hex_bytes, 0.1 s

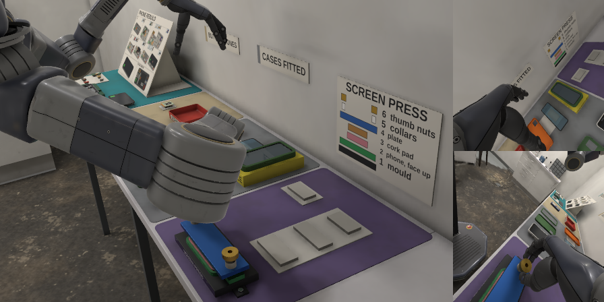R -113 538 837, 1 100 0, -56 0 83, 26, tips 15 26 125, 24 67 125, 6 67 126, -10 41 56, -22 42 51. L -94 298 1210, 0 100 -1, -99 0 -14, 96, tips 15 12 123, 21 -106 124, 4 -106 125, -13 -107 122, -28 -104 102. Base. Camera 610, -4 44 90, 100 9 0

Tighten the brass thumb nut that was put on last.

7FA7F98098007FB567A667FF7EF7FF80081A80080080C8008017F481A800800800800800800800800800000800800800800800800800800800800800800800800800800800800
